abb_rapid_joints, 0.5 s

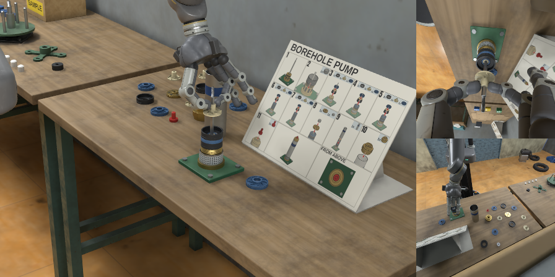R joints -27 40 -28 106 -21 40 -11, 616 -65 165, 9 -40 -91, 97 25 -2, 11, tips 0 -21 158, 30 96 176, 0 14 160, -30 96 176. Torso joints 794. Base. Camera -6 -1420 806, 37 82 -44, 92 -40 2
MoveAbsJ [-27.1,40.2,-28.0,105.8,-21.4,40.4,-11.1], vmax, fine, tool0;
g_MoveTo 11.2;
Set_thumb [0.0,-20.9,157.9];
Set_index [30.3,96.5,175.9];
Set_middle [0.0,13.6,159.8];
Set_ring [-30.3,96.4,176.0];
Set_torso [794.0];
Set_base [0.0,0.0,0.0];

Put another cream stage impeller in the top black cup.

MoveAbsJ [-26.0,46.5,-26.6,105.3,-19.1,34.4,-7.5], vmax, fine, tool0;
g_MoveTo 0.0;
Set_thumb [0.0,-17.5,156.7];
Set_index [30.3,96.1,176.1];
Set_middle [0.0,8.3,157.6];
Set_ring [-30.3,96.0,176.1];
